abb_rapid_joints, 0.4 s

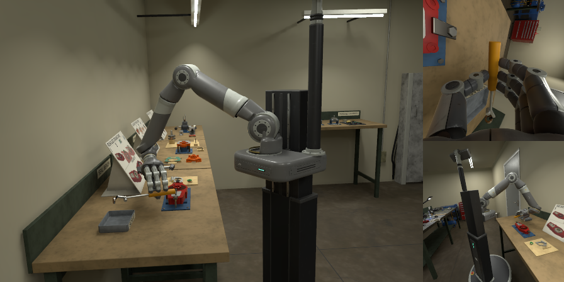R joints 53 51 -4 100 -103 -99 51, 444 -227 985, 27 83 -48, 15 46 88, 15, tips 0 -21 175, 30 17 178, 0 17 178, -30 17 178. Torso joints 844. Base. Camera 1044 966 1419, -59 -79 -17, -80 60 -3
MoveAbsJ [52.6,51.1,-4.3,99.9,-102.6,-99.2,51.2], vmax, fine, tool0;
g_MoveTo 14.9;
Set_thumb [0.0,-20.9,175.0];
Set_index [30.3,17.4,178.0];
Set_middle [0.0,17.3,177.9];
Set_ring [-30.3,17.0,177.9];
Set_torso [844.3];
Set_base [0.0,0.0,0.0];

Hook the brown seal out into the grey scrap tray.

MoveAbsJ [44.8,53.9,-5.9,92.6,-107.7,-99.8,66.8], vmax, fine, tool0;
g_MoveTo 0.5;
Set_thumb [0.0,5.2,163.0];
Set_index [30.3,0.6,171.1];
Set_middle [0.0,1.7,172.0];
Set_ring [-30.3,1.8,172.0];
